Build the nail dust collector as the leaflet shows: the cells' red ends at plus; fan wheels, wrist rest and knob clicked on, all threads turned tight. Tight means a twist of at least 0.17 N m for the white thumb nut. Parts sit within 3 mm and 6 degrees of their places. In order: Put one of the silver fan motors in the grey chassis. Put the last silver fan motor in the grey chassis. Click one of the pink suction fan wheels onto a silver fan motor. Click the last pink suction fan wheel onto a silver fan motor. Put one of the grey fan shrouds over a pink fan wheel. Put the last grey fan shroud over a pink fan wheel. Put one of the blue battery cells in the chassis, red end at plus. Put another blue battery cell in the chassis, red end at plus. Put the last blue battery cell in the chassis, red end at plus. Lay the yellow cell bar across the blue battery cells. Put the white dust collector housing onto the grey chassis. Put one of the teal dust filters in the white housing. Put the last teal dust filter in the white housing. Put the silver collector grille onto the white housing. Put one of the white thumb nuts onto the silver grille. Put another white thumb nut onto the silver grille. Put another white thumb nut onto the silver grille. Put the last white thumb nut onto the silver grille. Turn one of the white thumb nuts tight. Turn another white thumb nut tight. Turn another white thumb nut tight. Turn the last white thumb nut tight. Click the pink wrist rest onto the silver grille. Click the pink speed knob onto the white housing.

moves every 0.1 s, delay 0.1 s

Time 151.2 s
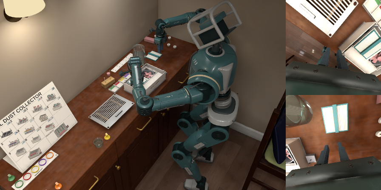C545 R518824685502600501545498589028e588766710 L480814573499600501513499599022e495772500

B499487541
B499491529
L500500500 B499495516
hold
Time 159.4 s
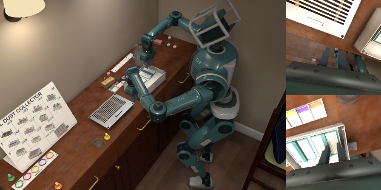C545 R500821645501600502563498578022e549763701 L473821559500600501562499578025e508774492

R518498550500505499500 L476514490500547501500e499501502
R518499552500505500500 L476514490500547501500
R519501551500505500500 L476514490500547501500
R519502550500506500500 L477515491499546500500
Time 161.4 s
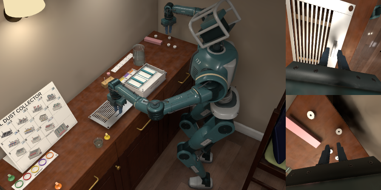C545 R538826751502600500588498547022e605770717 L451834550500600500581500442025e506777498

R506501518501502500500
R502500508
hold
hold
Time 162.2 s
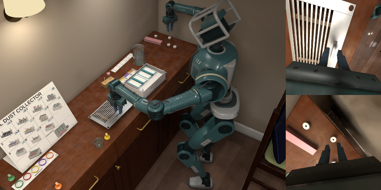C545 R540827758502600500589498545022e603770717 L451836550500600500581500442025e506778498

L500510500
L500506500
hold
hold
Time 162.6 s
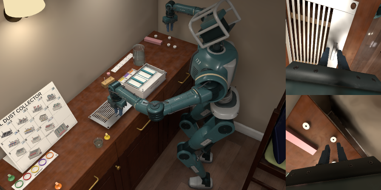C545 R540827758502600500589498545022e603770717 L451838550500600500581500442025e506779499

L500500500500500500475
hold
hold
hold
hold
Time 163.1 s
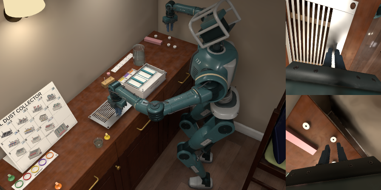C545 R540827758502600500589498545022e603770717 L451838550500600500581500442010e506779498

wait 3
L500494500
L501486500
L503473504
L507464510
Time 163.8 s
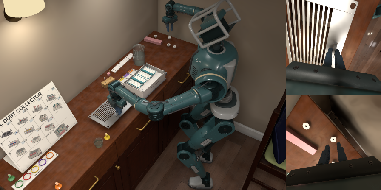C545 R540827758502600500589498545022e603770717 L451836550501600500581499442010e506778498

L516464520
L523468530
L528477536500501500500e496490510
L532485539e495491513
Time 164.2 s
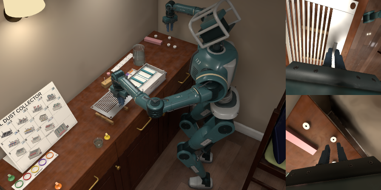C545 R540827758502600500589498545022e603770717 L457821558500600500582500442010e505773500

L533491540
L534495541501501500500
L533498541
L533500541
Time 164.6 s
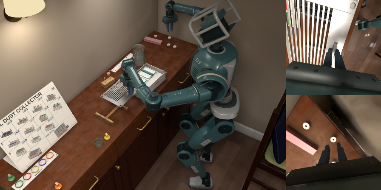C545 R540827758502600500589498545022e603770717 L472817575500600500581500441010e503771507

L533501541500501500500
L534501541e495498531
L534501541e496496532
L533501541
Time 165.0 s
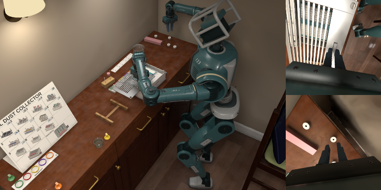C545 R540827758502600500589498545022e603771717 L488818595500600500580499441010e500771523

L531500538
L526501532501501500500
L518501523
L511501513
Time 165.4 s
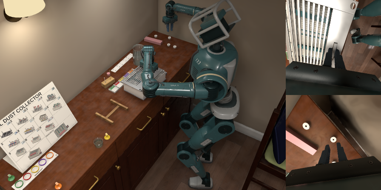C545 R540827758502600500589498545022e603770717 L500818609501600500580499440010e500771534

L504500505
L501500501
hold
hold
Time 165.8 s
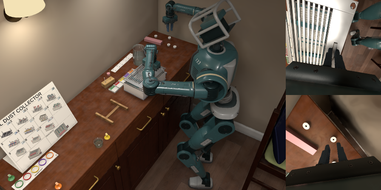C545 R540827758502600500589498545022e603770717 L503819612501600500580500440010e501771537

L499501501500500502500
L499504501
L500506500501500502500
L501508500501500501500
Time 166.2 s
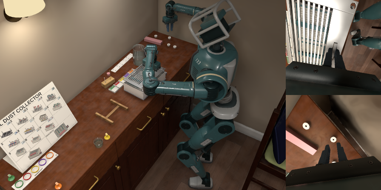C545 R540827758502600500589498545022e603770717 L503820613499600500580501440010e501772537

L500509500
L500508500
L500507500
L500506500
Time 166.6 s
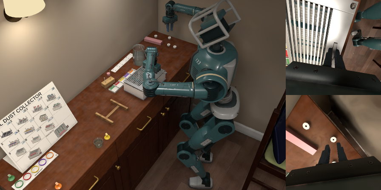C545 R540827758502600500589498545022e603770717 L503824613499600501580501440010e501774537

L500503500
hold
hold
L500502500500500500510
hold
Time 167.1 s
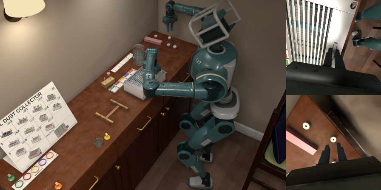C545 R540827758502600500589498545022e603770717 L503825613499600501580502440010e501775537

hold
hold
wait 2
R500506500500500500515 L500495499
R500512500 L499487499499499500500
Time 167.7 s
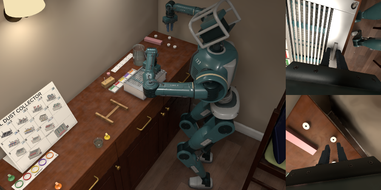C545 R540827758502600500589498545022e603771717 L503825613499600501580502440020e501775537

R500521499 L494478498500493500500
R500527499 L488473496500484500500
R500523500 L477476493500471500500e499486495
R500515500e497501500 L468483490500461500500e500488494
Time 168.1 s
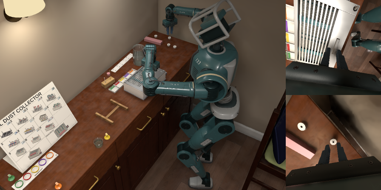C545 R540835758502600500589498545022e603771717 L500817612499600501586502450020e501771536

R500508500 L464489489500456500500e500490493
L463493488500455500500
L463494489501455500500
L463496488501454500500
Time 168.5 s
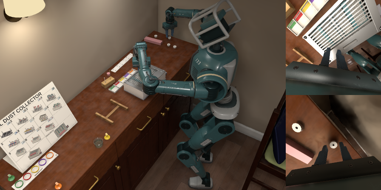C545 R540840758502600500589498545037e602772717 L485811607499600500599501510020e500767534

L463498488500455500500
L463498489500455500500
L463497489500454500500
L464497489500455500500e502494509
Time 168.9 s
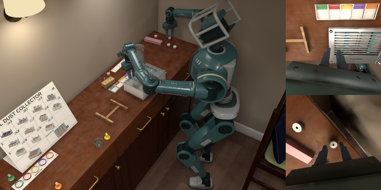C545 R540839758502600500589498545037e602772717 L469810602500600500570500572020e500766535

L466498490500458501500e503493509
L469498491501462501500
L478499493500473501500
L487500495500483501500
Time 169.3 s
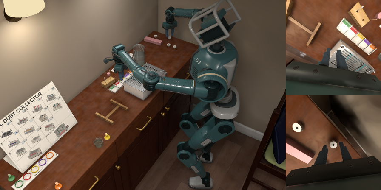C545 R540839758502600500589498545037e602771717 L454809598500600501513499599020e501764540

L494499498500493501500
L498500499500498500500
hold
hold
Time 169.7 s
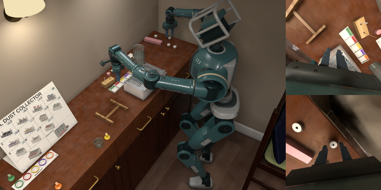C545 R540839758502600500589498545037e602771717 L450809596500600500497500600020e502764542

R500502500499500500500
R500505500
R500508500
R500510500
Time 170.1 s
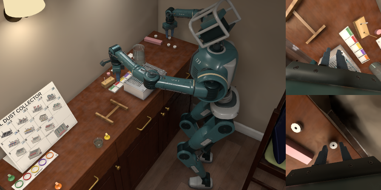C545 R540841758502600499589498545037e602771718 L451809597500600500498500600020e502764542

R500509500
R500507500
R500504500
hold
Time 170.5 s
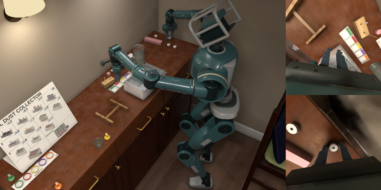C545 R540845758502600499589498545037e601772718 L451809597500600500498500600020e502764542

hold
R500500500500500500463
hold
hold
hold
